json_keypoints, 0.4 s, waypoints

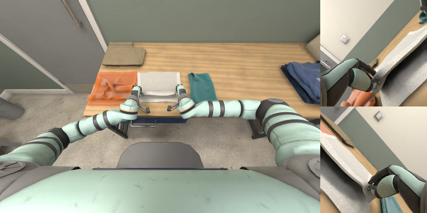R 480 -106 849, 47 0 -88, 88 0 47, 0, tips 14 39 102, 19 50 105, 4 49 105. L 470 121 850, 48 0 -88, -88 1 -48, 0, tips 15 -38 103, 19 -51 106, 2 -45 104. Base. Head 0 57. Camera 110 0 1379, 46 0 -89, 0 -100 0
{"right": {"points": [423.9, -106.5, 954.8, 471.5, -106.4, 844.2, 489.2, -106.4, 853.6], "thumb": [13.7, 38.7, 101.8], "index": [19.1, 50.0, 104.8], "middle": [4.2, 49.3, 104.6]}, "left": {"points": [413.4, 121.5, 956.0, 461.6, 121.3, 845.7, 479.2, 121.1, 855.2], "thumb": [14.9, -37.5, 102.5], "index": [18.6, -50.7, 105.9], "middle": [1.6, -45.2, 103.5]}, "base": [0.0, 0.0, 0.000], "head": [0.001, 1.000]}

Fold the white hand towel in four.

{"right": {"points": [421.8, -106.5, 950.8, 469.5, -106.4, 840.2, 487.2, -106.4, 849.6], "thumb": [18.5, 66.8, 82.4], "index": [15.8, 25.2, 91.7], "middle": [4.2, 38.6, 98.6]}, "left": {"points": [409.2, 121.6, 951.9, 457.6, 121.3, 841.6, 475.2, 121.2, 851.2], "thumb": [18.9, -69.7, 80.7], "index": [15.6, -22.4, 90.7], "middle": [4.2, -36.4, 98.4]}, "base": [-0.1, 0.4, 0.000], "head": [-0.002, 0.999]}
